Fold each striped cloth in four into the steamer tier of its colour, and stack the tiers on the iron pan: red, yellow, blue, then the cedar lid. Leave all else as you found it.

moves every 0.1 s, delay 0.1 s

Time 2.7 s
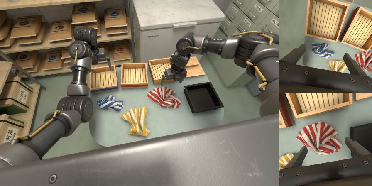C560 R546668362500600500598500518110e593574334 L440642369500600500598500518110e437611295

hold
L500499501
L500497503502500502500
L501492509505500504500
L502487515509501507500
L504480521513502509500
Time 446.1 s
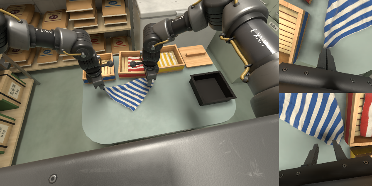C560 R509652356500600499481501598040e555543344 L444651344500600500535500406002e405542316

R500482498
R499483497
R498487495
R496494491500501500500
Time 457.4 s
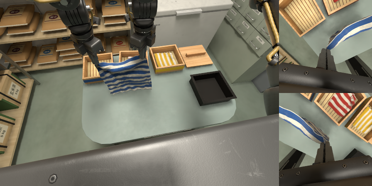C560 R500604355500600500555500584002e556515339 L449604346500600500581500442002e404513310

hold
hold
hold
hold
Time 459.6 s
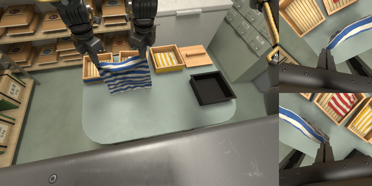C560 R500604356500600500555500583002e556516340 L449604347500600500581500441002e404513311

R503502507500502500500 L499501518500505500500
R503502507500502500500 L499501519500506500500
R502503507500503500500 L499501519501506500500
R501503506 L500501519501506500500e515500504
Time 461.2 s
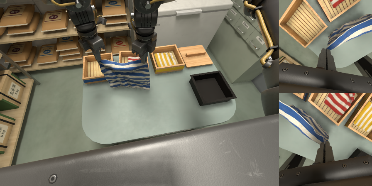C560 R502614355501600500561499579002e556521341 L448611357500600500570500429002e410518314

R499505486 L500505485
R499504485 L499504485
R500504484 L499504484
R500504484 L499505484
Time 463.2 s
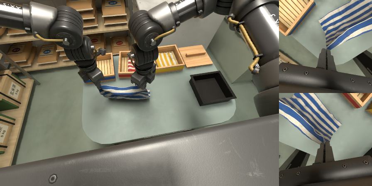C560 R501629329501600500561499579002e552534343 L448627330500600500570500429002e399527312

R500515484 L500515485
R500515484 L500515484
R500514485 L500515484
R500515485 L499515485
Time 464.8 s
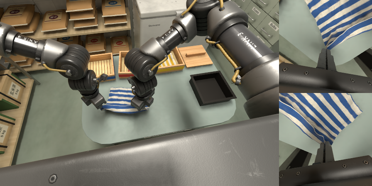C560 R500646313501600500561499579002e543548343 L447645314500600500570500429002e398540314

R502500503500500501500 L502500504
R504500507 L504500509500501499500
R507500511 L507501514500502499500
R508499513 L508501518
R508499515 L508502519501502500500
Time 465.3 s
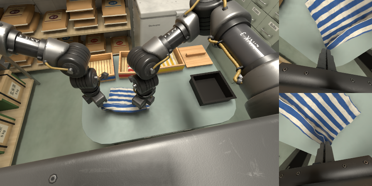C560 R502646315500600500561500579002e548547344 L449645317500600500569499428002e399540315

R507499515500501500500 L507502518
R506501516500502500500 L507503517
R505502516500502500500 L506503517
R504504517500503500500 L504504517
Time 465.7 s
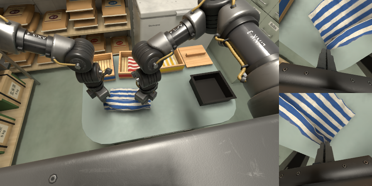C560 R505646321500600500562500578002e553547344 L452646324500600500568500427002e403541316

R503504517500503500500e506499501 L503504517
R503505517501503500500 L503505517
R502506517501503500500 L503505517e511501503
R503507517 L502506517e509501503
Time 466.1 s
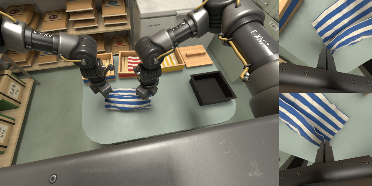C560 R506647328500600500565500576002e555546344 L453647331500600500568500427002e405542317

R502508517500502500500 L502508517
R502510516 L502510516
R501511516500501500500 L501511517
R501511516500501500500 L501511516
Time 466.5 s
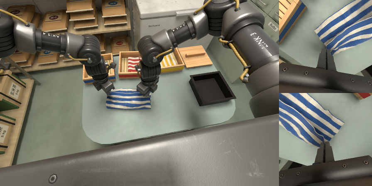C560 R506652334500600500567500575002e557550344 L454652337500600500568500427002e408546318

R501511516500502500500 L501512515
R501511514 L501512513
R501512512 L501511513
R501512511500501500500 L501511511
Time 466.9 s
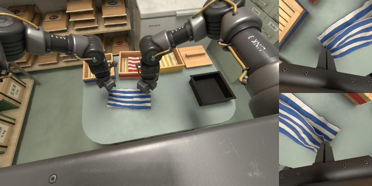C560 R507656340500600500568500573002e557553344 L454656343500600500568500427002e412550318

R501512510501502500500 L501512510
R501512510501502500500 L500512509
R500512509500502500500 L500512509
R500512508500502500500 L500512508
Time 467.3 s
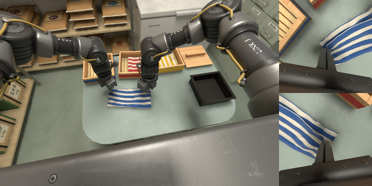C560 R507661344500600501570499572002e557557344 L454660347500600500568500427002e414554319

R500512507500502501500 L501512508
R500511507500502500500 L500511507
R501510506500502500500 L500510506
R500508505 L500508505
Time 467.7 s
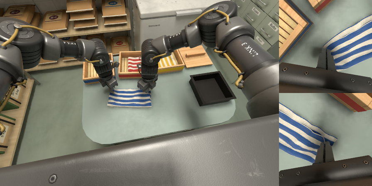C560 R507665347500600500571500570002e556560343 L454665349500600500568500427002e417557319

R500506503 L500506504
R500503502
hold
R500500500 L500500500
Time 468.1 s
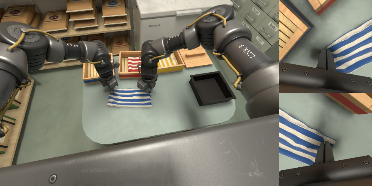C560 R507667348500600500572500570002e556561343 L454667351500600500568500427002e418559319

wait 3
R500500502 L500500501
R500500504500501500510 L500500503500501500510
R501500505500501500509 L499500505
R503501504500500500517 L498501505500500500518
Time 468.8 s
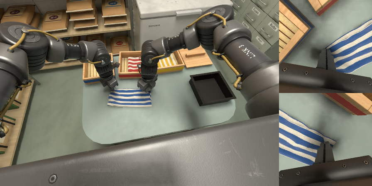C560 R507667349500600500572500569002e556561343 L454667352500600500568500426005e419559319

R504501503 L497501504
R505501503500500500513 L496501504500500500508
R504500503 L496500504
R504500504 L496500504
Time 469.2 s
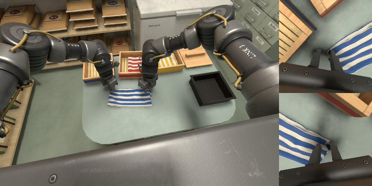C560 R509668350500600500572500569028e557561343 L453668353500600500568500426028e419560319

hold
R502500502 L498500502
R504499503 L496499504
R508497507 L493497507e496504500
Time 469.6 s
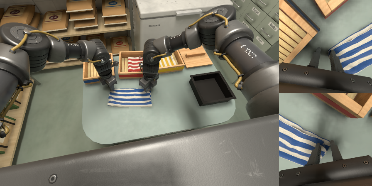C560 R510668351500600500572500569028e558561343 L452668354500600500568500426028e419560319

R510495510e506492502 L490495510
R510493510 L490493510
R506490506500499500500 L494489507500499500500
R504488502500498500500 L497487503499497500503
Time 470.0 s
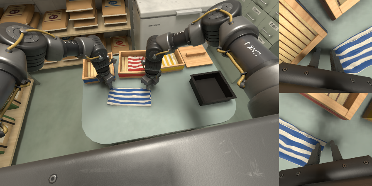C560 R513664355500600500572500569028e561557344 L449664358500600500568500426028e417558318

R502486500500497500500 L499486500499496501500
R502484500500496500503 L499484500500495501504
R501483500500495500500 L499486500500494500500
R501482501500495500500 L499489499500494500500
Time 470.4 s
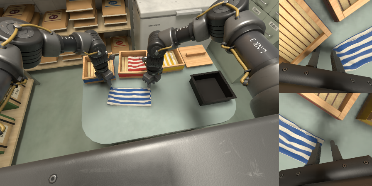C560 R514659355500600500569500572031e562553344 L448659358500600500572500430032e415555319

R502483500499494500500 L499494498500492500500
R504483500500492499500 L500496495500491500503
R507482499500489499500 L500498492500488500500
R509481498500486500503 L501499489500486500500
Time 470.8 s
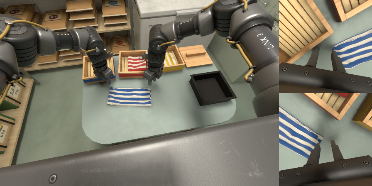C560 R515653355500600500564500577031e564549344 L448657357500600500578500437035e414554319

R511480498500485500500e511479499 L500499485500483500500
R512480498500483500500e512477499 L501499482500482500500
R513480498500482500500 L501499481500482500500
R514480497499482500503 L501500480500481500503
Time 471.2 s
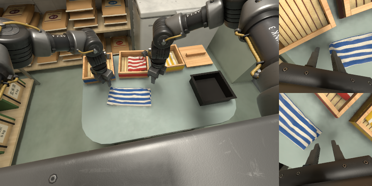C560 R519646354500600500545500589034e569540344 L448657352500600500590500457035e409556317

R514483497499483500500 L502501480500481500500
R513482498500483500500 L502499480500482500500
R512484497500484500500 L501499482499484500500
R511485498500486500503 L501499484499486500500e491501497
